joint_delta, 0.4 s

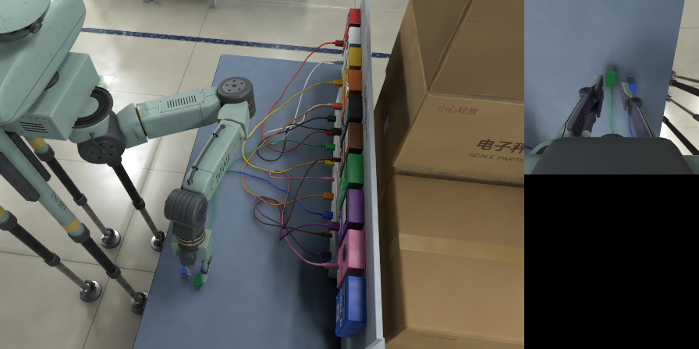R joints -31 92 81 132 -96 -85 -11, 511 -247 46, 0 -17 -98, -100 2 0, 28. Torso joints 615. Base. Camera 718 -568 975, -7 56 -82, 99 13 0

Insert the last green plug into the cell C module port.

R497494510502511504496500 B500500500
